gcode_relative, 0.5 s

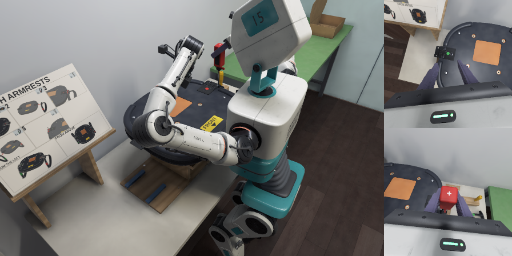R 401 -269 472, 70 -3 -71, -4 -100 0, 42. L 368 196 474, 43 12 -89, 26 -97 0, 61. Base. Camera -170 805 1057, 42 -62 -66, -84 -54 -3

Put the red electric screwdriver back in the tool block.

T1 G91 G1 X0.8 Y-1.6 Z8.9 A0.0 B0.0 C0.0 S31.9
